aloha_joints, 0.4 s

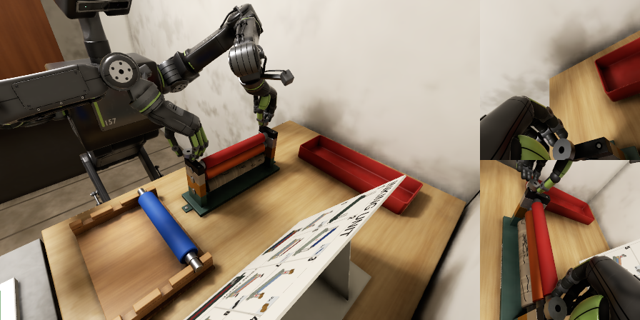R joints 110 26 -86 106 -88 64 -149, 431 35 987, 1 0 -100, 59 81 0, 23, tips 15 29 124, 22 68 126, 4 65 125, -12 59 122, -28 61 109. L joints 136 36 -129 97 106 -113 149, 437 306 990, 0 1 -100, 27 -96 -1, 23, tips 15 -30 123, 21 -68 125, 3 -68 125, -12 -65 122, -28 -67 110. Torso joints 285. Base. Camera 867 -193 1321, -59 55 -60, 67 74 3
[2.375, 0.632, -2.243, 1.697, 1.856, -1.970, 2.601, 0.24, 0.015, -0.030, 0.123, 0.021, -0.068, 0.125, 0.003, -0.068, 0.125, -0.012, -0.065, 0.122, -0.028, -0.067, 0.110, 1.913, 0.461, -1.506, 1.855, -1.540, 1.120, -2.607, 0.24, 0.015, 0.029, 0.124, 0.022, 0.068, 0.126, 0.004, 0.065, 0.125, -0.012, 0.059, 0.122, -0.028, 0.061, 0.109, 0.285, 0.000, 0.000, 0.000]

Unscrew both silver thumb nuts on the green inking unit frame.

[2.368, 0.622, -2.246, 1.677, 1.869, -1.978, 2.603, 0.31, 0.016, -0.025, 0.123, 0.021, -0.071, 0.125, 0.003, -0.070, 0.125, -0.012, -0.071, 0.122, -0.028, -0.073, 0.110, 1.908, 0.462, -1.502, 1.846, -1.528, 1.120, -2.623, 0.35, 0.015, 0.023, 0.124, 0.021, 0.072, 0.125, 0.004, 0.072, 0.125, -0.012, 0.072, 0.122, -0.028, 0.073, 0.109, 0.285, 0.000, 0.000, 0.000]
